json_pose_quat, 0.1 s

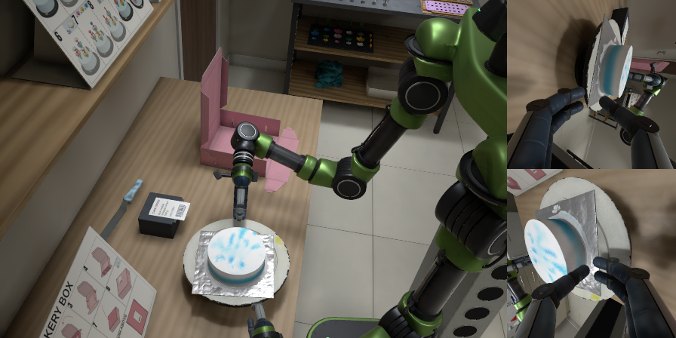R 523 -143 148, 1 58 -82, 0 -82 -58, 5, tips 0 -11 145, 12 11 146, -12 10 146. L 471 180 137, 17 -85 -49, 8 -49 87, 21, tips 0 20 146, 12 -18 147, -12 -19 147. Base. Camera 523 825 1221, -2 -74 -68, -100 -2 5
{"right": {"position": [0.523, -0.143, 0.148], "rotation": [0.302, -0.953, 0.003, -0.006], "gripper": 0.005, "thumb": [0.000, -0.011, 0.145], "index": [0.012, 0.011, 0.146], "middle": [-0.012, 0.010, 0.146]}, "left": {"position": [0.471, 0.180, 0.137], "rotation": [0.500, 0.861, 0.080, 0.055], "gripper": 0.021, "thumb": [0.000, 0.020, 0.146], "index": [0.012, -0.018, 0.147], "middle": [-0.012, -0.019, 0.147]}, "base": [0.000, 0.000, 0.000]}

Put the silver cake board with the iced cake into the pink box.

{"right": {"position": [0.525, -0.136, 0.119], "rotation": [0.309, -0.951, 0.003, 0.001], "thumb": [0.000, -0.011, 0.146], "middle": [-0.012, 0.010, 0.147]}, "left": {"position": [0.471, 0.175, 0.109], "rotation": [0.512, 0.853, 0.088, 0.050], "index": [0.012, -0.019, 0.147]}}
